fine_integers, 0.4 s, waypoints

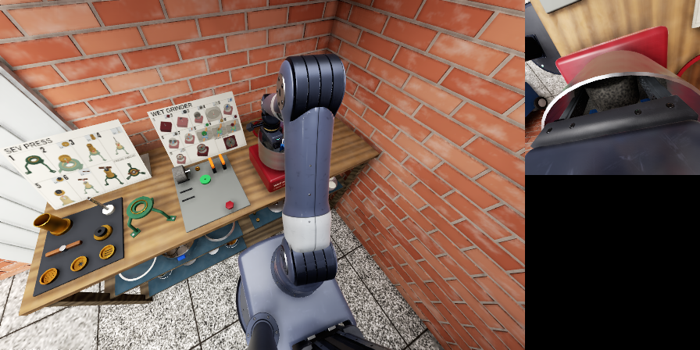R 530 -73 178, -1 0 -100, 99 16 -1, 92. Base. Camera 11 131 757, 55 -18 -81, -31 -95 0
53022,-7282,17834,-20343,-23903,93,9227,0,0,0

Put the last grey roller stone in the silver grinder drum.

53258,-6190,25696,-20401,-23967,-104,9227,0,-1,0
